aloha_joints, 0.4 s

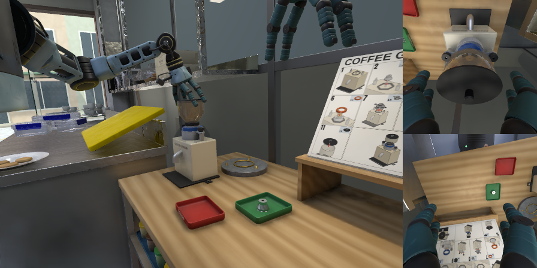R joints 98 12 -74 57 -93 109 136, 564 -78 389, 0 0 -100, 0 100 0, 112, tips 19 -66 131, 19 66 131, -19 66 131, -19 -66 131. L joints 46 70 -31 98 -111 90 117, 527 433 288, 34 5 -94, -16 99 0, 112, tips 19 75 126, 19 -75 126, -19 -75 126, -19 75 126. Torso joints 739. Base. Camera 256 -387 324, 35 92 -18, 93 -36 -6
[0.803, 1.217, -0.544, 1.709, -1.942, 1.573, 2.035, 1.00, 0.019, 0.075, 0.126, 0.019, -0.075, 0.126, -0.019, -0.075, 0.126, -0.019, 0.075, 0.126, 1.714, 0.207, -1.297, 0.994, -1.619, 1.900, 2.369, 1.00, 0.019, -0.066, 0.131, 0.019, 0.066, 0.131, -0.019, 0.066, 0.131, -0.019, -0.066, 0.131, 0.739, 0.000, 0.000, 0.000]

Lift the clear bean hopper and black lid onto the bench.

[0.779, 1.212, -0.554, 1.700, -1.957, 1.535, 2.034, 1.00, 0.019, 0.075, 0.126, 0.019, -0.075, 0.125, -0.019, -0.075, 0.125, -0.019, 0.075, 0.125, 1.713, 0.207, -1.297, 0.994, -1.619, 1.901, 2.369, 1.00, 0.019, -0.066, 0.131, 0.019, 0.066, 0.131, -0.019, 0.066, 0.131, -0.019, -0.066, 0.131, 0.739, 0.000, 0.000, 0.000]
